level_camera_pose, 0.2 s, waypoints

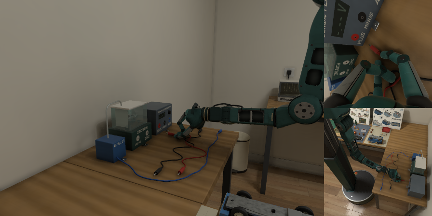R 66 334 932, -65 69 33, 61 73 -31, 24, tips 0 29 105, 14 8 152, -14 8 152. Base. Camera 354, 0 23 97, 100 1 0
R517584483435569533561573469024t500500500i500500500m500500500 B500500500

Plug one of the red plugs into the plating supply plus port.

R516584483435569533561573469025t500501501i500501500
